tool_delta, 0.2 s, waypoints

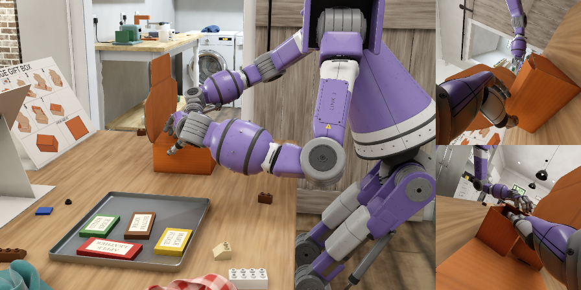R -59 461 1519, 8 87 -48, -13 -47 -87, 29, tips 55 104 75, 27 143 97, 4 153 102, -18 146 96. L -118 378 1290, -52 69 51, -12 54 -84, 46, tips 15 -16 124, 20 -76 125, 4 -78 125, -12 -78 121. Base. Camera 1248, 0 29 96, 100 -1 0

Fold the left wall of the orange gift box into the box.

R503495511500499499502t504498501i500499501r500499500 L514509522492496506501t500500500i501498500m499500500r500501500 B500500500
